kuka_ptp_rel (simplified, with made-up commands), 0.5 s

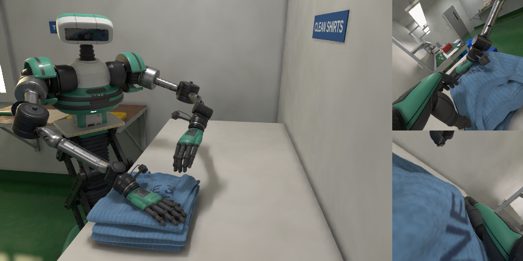R joints 81 24 -108 62 8 -21 92, 709 -86 11, 39 11 -91, 88 26 40, 28, tips 51 105 75, 27 143 97, 4 153 102, -18 145 97, -40 123 85. L joints 73 38 -70 75 102 -46 -39, 616 73 132, 11 -23 -97, -46 85 -26, 83, tips 15 3 125, 21 -96 125, 4 -96 125, -13 -97 122, -27 -95 107. Torso joints 265. Base. Camera 1367 -512 589, -72 62 -32, 65 76 0

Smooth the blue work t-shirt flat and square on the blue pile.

R: GRIP(28.5)
L: PTP_REL {A1 0.72, A2 -2.61, A3 -0.70, A4 -3.22, A5 -1.61, A6 0.50, A7 1.44}
